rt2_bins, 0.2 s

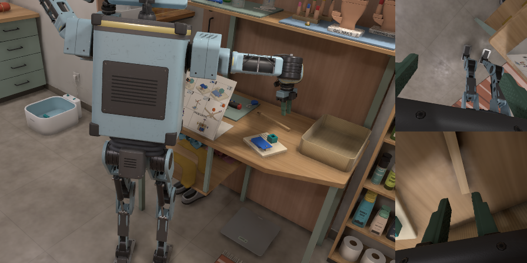R 306 -671 96, -15 -16 -98, 69 -72 1, 29. L 380 261 358, 0 0 -100, 0 -100 0, 110. Base. Camera -1281 -305 900, 85 4 -53, 10 -99 8

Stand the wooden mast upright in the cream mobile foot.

0 128 128 126 126 131 128 188 128 128 128 128 128 128 0 128 128 128
